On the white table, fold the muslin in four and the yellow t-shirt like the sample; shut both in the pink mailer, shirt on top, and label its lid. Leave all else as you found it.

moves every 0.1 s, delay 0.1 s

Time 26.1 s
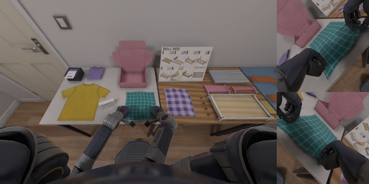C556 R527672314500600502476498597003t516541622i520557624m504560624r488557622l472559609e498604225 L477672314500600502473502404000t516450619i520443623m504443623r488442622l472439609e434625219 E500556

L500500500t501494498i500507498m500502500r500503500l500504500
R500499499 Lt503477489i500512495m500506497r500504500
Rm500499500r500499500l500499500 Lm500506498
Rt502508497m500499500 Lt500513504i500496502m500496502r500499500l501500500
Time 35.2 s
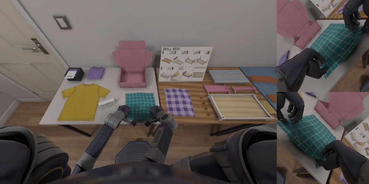C556 R527671314500600502476498597010t515534624i521559625m504560625r488560622l472561609e498604225 L479672315500600503473503404008t516461622i521440624m504437624r488440622l472438609e434626220 E500556

Lm500503499r500502500l500502500
Lt501487495i499509497m500504499r500502500l500502500
Lm500503499r500502500l500502500
Lt502482491i499513495m500505498r500502500
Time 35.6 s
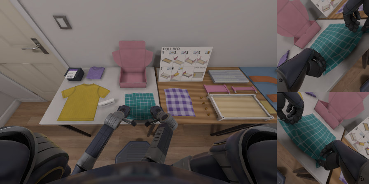C556 R527671314500600502476498597010t515534624i521559625m504560625r488560622l472561609e498604225 L479672315501600503473503404000t516456621i521442624m504442623r488442622l472440609e434626220 E500556

Lr500502500l500502500
Lt503477488i500516494m501506498
Lt504475487i500518493m501506498
Lt503475486i499518493m501507498r500501500
Lt503474485i497519492r500502500l500502500
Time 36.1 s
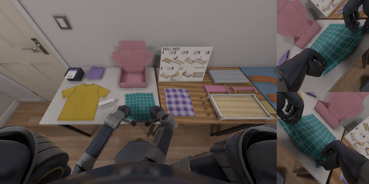C556 R527671314500600502476498597010t515534624i521559625m504560625r488560622l472561609e498604225 L479672315501600503473503404000t517455621i522442625m504444623r488445622l472443609e434626220 E500556

Rt500500501 Li497520492m500506498
hold
Lr500501500
Rt500499500 Lt503475486i497521492l501501500
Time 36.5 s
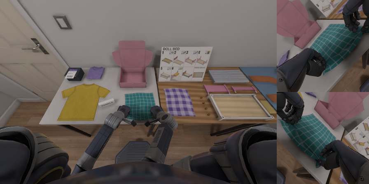C556 R527671314500600502476498597010t515535625i521559625m504560625r488560622l472561609e498604225 L479672315501600503473503404000t516453621i523441625m504446623r488447622l472445609e434626220 E500556

Lr500501500
L501505498i496521491m500505498r500501500
Lt503476487i496521491m501506498r500502500l500502500
hold
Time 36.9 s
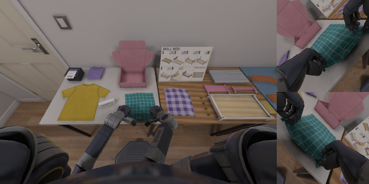C556 R527671314500600502476498597010t515534625i521559625m504560625r488560622l472561609e498604225 L479672315501600503473503404000t516449619i523444625m504447623r488448622l473446609e434626220 E500556

Lm501507497
Lt503480488i494512494m500509496r500501500l500501500
Li493510495
hold
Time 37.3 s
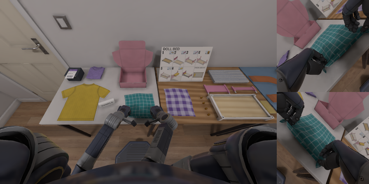C556 R527671314500600502476498597010t516535625i521559625m504560625r488560622l472561609e498604225 L479672315501600503473503404000t517446619i527452623m504446624r488449622l472447609e434626220 E500556

Rt499499500 Li494512494r500501500
Li498515493
hold
Rt498498500
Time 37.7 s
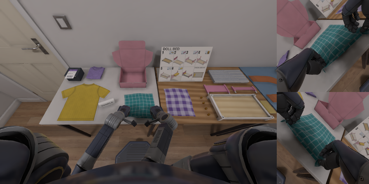C556 R527671314499600502476498597009t516535624i521559625m504560625r488560622l472561609e498604225 L480672315501600503473503404000t513444618i521450624m503446624r488450622l472448609e434626220 E500556

Rt498497500i500501500m500501500r500501500l501501500
R501502500 L499504499l500501500
Rt498497500
R501503499l500501500
